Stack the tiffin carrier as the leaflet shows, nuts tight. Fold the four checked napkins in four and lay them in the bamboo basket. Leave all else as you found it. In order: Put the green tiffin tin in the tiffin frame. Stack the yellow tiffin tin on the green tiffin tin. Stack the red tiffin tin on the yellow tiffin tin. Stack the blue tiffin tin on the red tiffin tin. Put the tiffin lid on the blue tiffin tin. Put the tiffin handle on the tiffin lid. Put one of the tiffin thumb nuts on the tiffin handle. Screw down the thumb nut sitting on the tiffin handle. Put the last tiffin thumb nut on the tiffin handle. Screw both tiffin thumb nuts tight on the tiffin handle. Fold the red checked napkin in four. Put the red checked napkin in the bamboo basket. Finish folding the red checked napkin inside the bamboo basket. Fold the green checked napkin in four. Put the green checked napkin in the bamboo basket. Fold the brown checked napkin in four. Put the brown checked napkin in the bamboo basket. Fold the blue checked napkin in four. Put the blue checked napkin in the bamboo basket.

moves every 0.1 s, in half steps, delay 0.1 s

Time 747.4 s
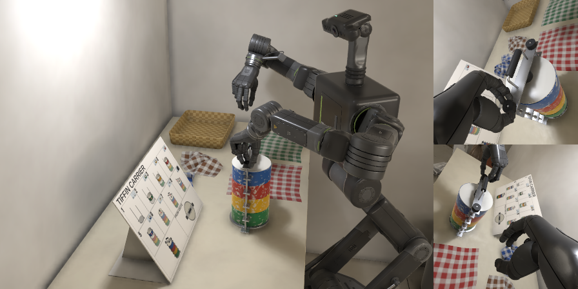C526 R529653640500600499444499417030t515524624i524570626m506570626r490540566l478539560e547630733 L524671567500600500552500415018t515469624i524437625m506436625r490457556l478459551e588625489

R521512408500524500500e428446415
R521514411500526500500
R520518418500526500500
R517522426500526500500
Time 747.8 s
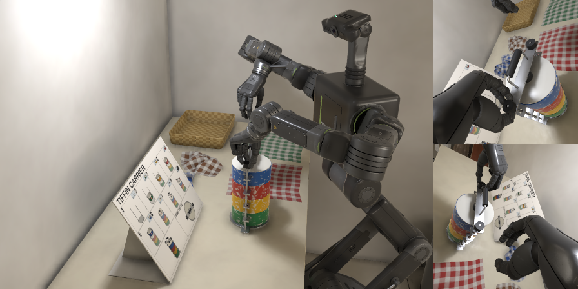C526 R533656622500600500431500428030t515524624i524570626m506570626r490540566l478539560e533620715 L524671567500600500552500415018t515469624i524437625m506436625r490457556l478459551e588626489

R513530433500524500500
R508536439500524500500
R502536453499520502500
R497532469499514502500
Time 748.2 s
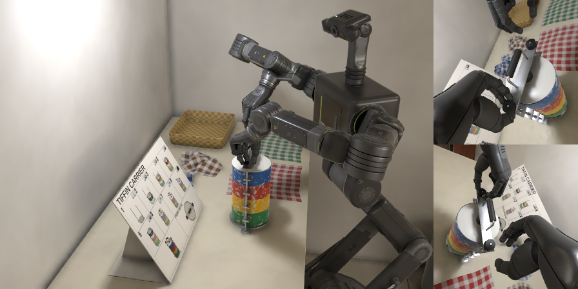C526 R534663609500600501420501440030t515524624i524570626m506570626r490540566l478539560e525616697 L524671567500600501552500415018t515469624i524437625m506436625r490457556l478459551e588626489

R497520487
Lt500489497i499504499m500504499
Lt500488496i499505498m500505498
Lt500487496
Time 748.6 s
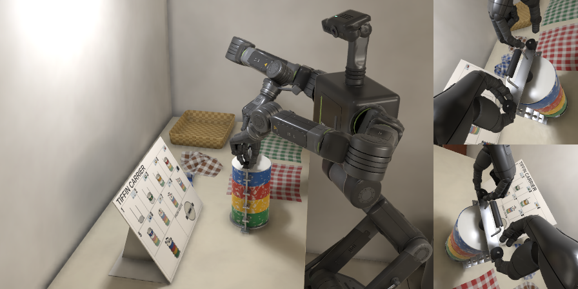C526 R534666606500600500418500443030t515524624i524570626m506570626r490540566l478539560e524617694 L524671567500600500552500415018t514469624i524437625m506435625r490457556l478459551e588626489

Lt501487496
hold
hold
R502498504
hold
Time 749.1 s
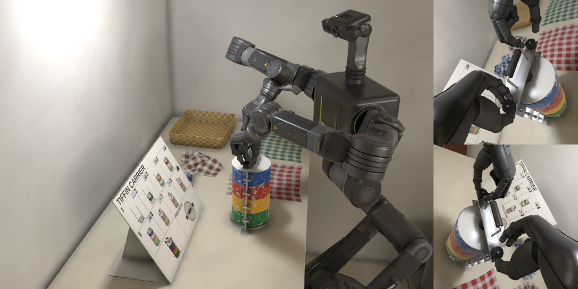C526 R534666606500600500418500443030t515524624i524570626m506570626r490540566l478539560e524617694 L524671567500600500552500415018t514469624i524437625m506435625r490457556l478459551e588626489

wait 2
R502502501
R502506501
R501510498
R501514498
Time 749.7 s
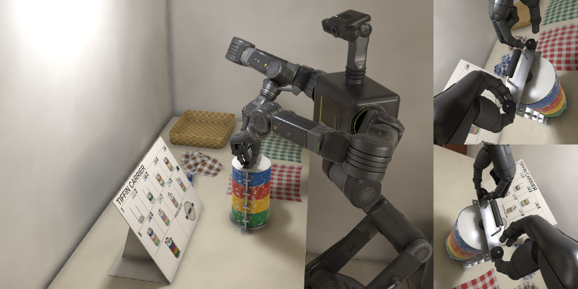C526 R534667606500600500418500443030t515524624i524570626m506570626r490540566l478539560e523618694 L524671567500600500552500415018t514469624i524437625m506435625r490457556l478459551e588626489

R502516501
R503516503
R503512503 Lt502489497i499504499
R503510503 Lt502488497i499505499
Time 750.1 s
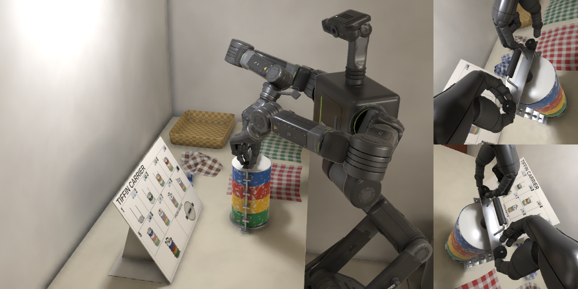C526 R533670606500600500418500443030t515524624i524570626m506570626r490540566l478539560e523620693 L524671567500600500552500415018t514469624i524437625m506435625r490457556l478459551e588626489

Lt503487496
hold
Lt502487496
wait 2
Rt500504500i500494499m500494499
hold
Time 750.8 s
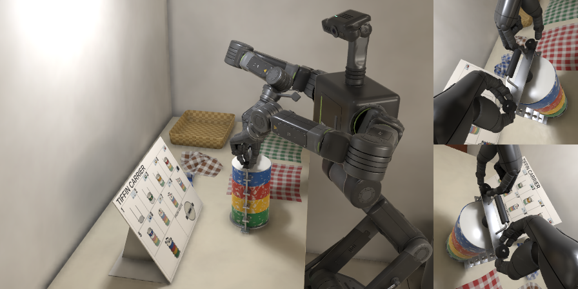C526 R534672606500600500418500443030t515524624i524569626m506570626r490540566l478539560e522620693 L524671567500600500552500415018t514469624i524437625m506435625r490457556l478459551e588626489

Rt500504500i500494500m500495500
Rt500504500i500496500m500496500
Rt500504500i500496500m500501500
Rt500499500i500495500
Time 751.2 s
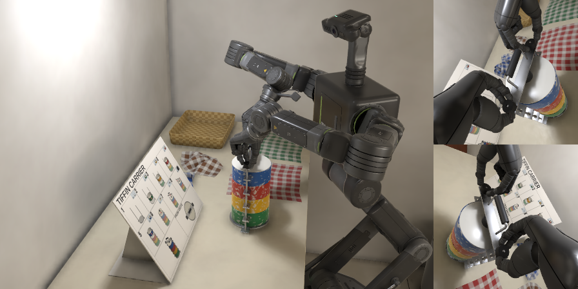C526 R534672606500600500418500443020t515529625i524562625m506565625r490540566l478539560e522620693 L524671567500600500552500415018t514469624i524437625m506435625r490457556l478459551e588626489

Rt500502499i499499499m500498499
Rt501509498i499497499m500494499r500500498l501501498
Rt501511497i499497498m500494498r500500497 Lt502489497m500504499
Rt501509498i499496499m500495499l501501497 Lt502488497m500505499
Rt501509498i499495499m500495498r500500497 Lt502487496i499506498
Rt501511497m500494498r500500497l501500498 Lm500506498
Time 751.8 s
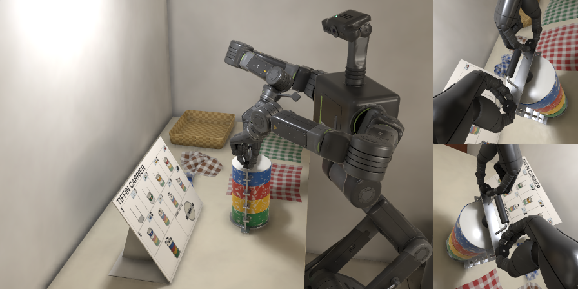C526 R534672606500600500418500443018t515530624i524562625m506564625r490540562l479540557e522620693 L524671567500600500552500415018t514469624i524437625m506435625r490457556l478459551e588626489

Ri499494498l500500498
Rr500500497l500500498
Ri499495498l500500498
Lt502490497i499504499m500504498
Rr500501497l500501498 Lt501497500i500501500m500501500
Lt500501500i500499500m500499500
